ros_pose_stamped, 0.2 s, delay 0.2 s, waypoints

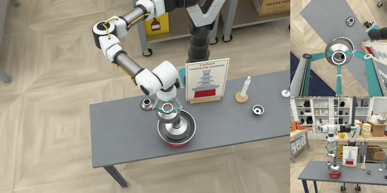R 526 -337 354, 0 -1 -100, -29 96 -1, 43, tips 0 -27 199, 25 15 199, -23 15 199. Base. Camera 1087 -431 1519, -49 1 -87, 21 97 -11
pose: {position: {x: 0.5261, y: -0.3367, z: 0.3541}, orientation: {x: 0.148, y: -0.989, z: 0.005, w: 0.003}}
gripper: {position: 0.0430}
thumb: {thumb_x: 0.0000, thumb_y: -0.0272, thumb_z: 0.1991}
index: {index_x: 0.0254, index_y: 0.0147, index_z: 0.1995}
middle: {middle_x: -0.0229, middle_y: 0.0145, middle_z: 0.1991}
base: {forward: 0.0000, left: 0.0000, turn_left: 0.000}

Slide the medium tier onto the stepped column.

pose: {position: {x: 0.5265, y: -0.2981, z: 0.3149}, orientation: {x: 0.148, y: -0.989, z: -0.001, w: -0.002}}
gripper: {position: 0.0286}
thumb: {thumb_x: 0.0000, thumb_y: -0.0101, thumb_z: 0.1944}
index: {index_x: 0.0038, index_y: -0.0007, index_z: 0.1924}
middle: {middle_x: -0.0025, middle_y: 0.0021, middle_z: 0.1922}
base: {forward: 0.0000, left: 0.0009, turn_left: 0.000}
